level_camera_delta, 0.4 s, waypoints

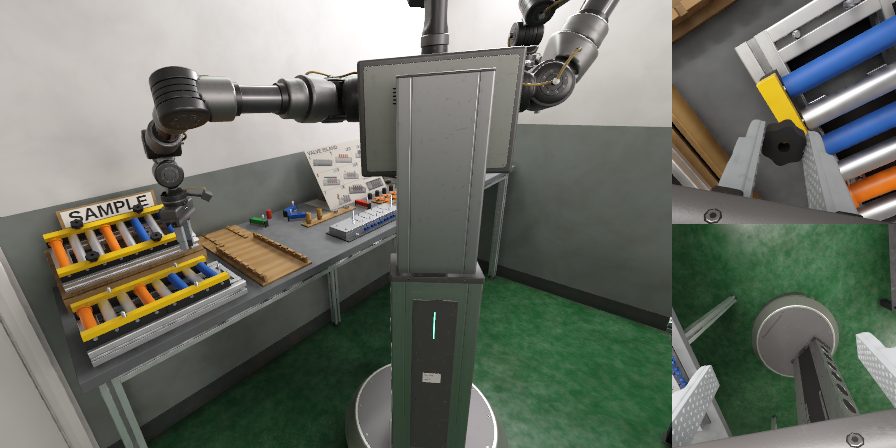R 561 102 1113, 0 100 0, 68 0 -74, 110. L -463 388 886, 1 100 0, 2 0 -100, 31. Base. Camera 525, -3 38 93, 100 7 0

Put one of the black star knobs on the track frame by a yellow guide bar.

R501500501 L462503452500479501469 B500500500
